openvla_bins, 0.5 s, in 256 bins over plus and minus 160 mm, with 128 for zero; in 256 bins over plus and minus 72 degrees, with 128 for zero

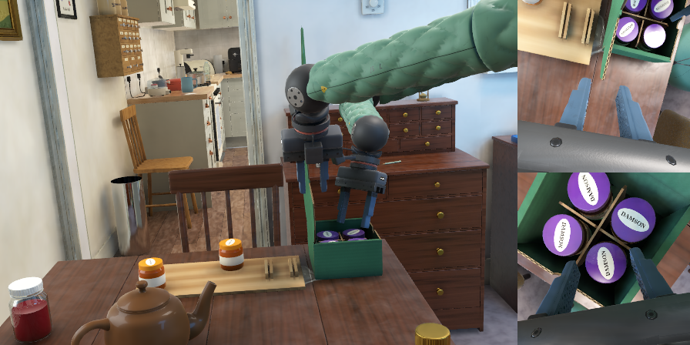R 222 112 1333, -20 98 -5, -71 -11 70, 58. L 107 25 1122, 8 84 54, 100 -8 -1, 30. Base. Camera 519, -7 -97 -23

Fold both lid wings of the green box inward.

99 47 132 128 100 120 70 128 125 139 128 128 129 70 128 128 128
